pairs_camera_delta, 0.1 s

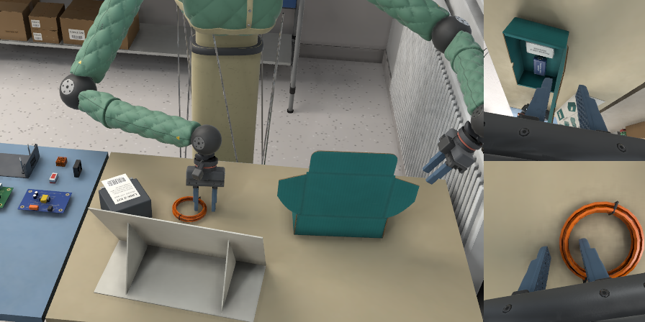R -110 136 1858, -4 95 32, -100 -4 -2, 40. L 495 33 1641, -54 63 56, -2 65 -76, 34. Base. Camera 2147, 4 -78 -63

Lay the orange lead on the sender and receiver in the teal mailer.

R: position x=+0 y=+0 z=+0 grip=-40 | L: position x=+0 y=+0 z=+0 rotation rx=-0.1 ry=+0.0 rz=+0.0 | base forward=+0 left=+0 turn_left=+0.0
